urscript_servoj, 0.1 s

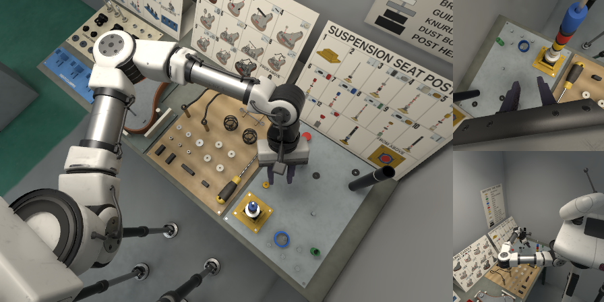R joints -38 93 92 116 -117 -75 -113, 571 -220 156, -36 -30 -88, -63 78 -1, 35. Torso joints 661. Base. Camera 423 -232 790, 19 26 -95, 60 -80 -9
servoj([-0.6597, 1.6161, 1.5978, 2.0305, -2.0445, -1.3086, -1.9773])
rq_move(173)
set_torso([0.661])
set_base([0.000, 0.000, 0.0000])

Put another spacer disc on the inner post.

servoj([-0.5342, 1.5694, 1.6427, 1.8634, -2.0010, -1.3239, -1.8936])
set_base([0.000, 0.000, 0.0001])
